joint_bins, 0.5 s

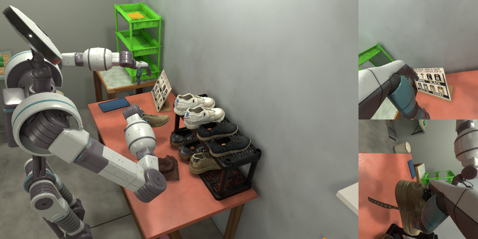R joints 55 23 -74 115 22 -53 -24, 559 197 249, 71 10 -70, -13 99 1, 44, tips 23 32 152, 29 99 155, 6 95 155. L joints 39 68 -35 102 30 -66 63, 699 560 307, 16 9 -98, -84 -50 -18, 98, tips 21 1 153, 30 -117 155, 6 -117 155. Torso joints 561. Base. Camera -20 -1189 1399, 40 69 -61, 88 -46 7

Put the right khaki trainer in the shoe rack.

118 179 140 173 131 129 133 64 128 128 128 128 128 128 128 128 128 128 128 128 128 128 128 128 209 128 128 128 128 128 128 128 128 128 128 128 128 128
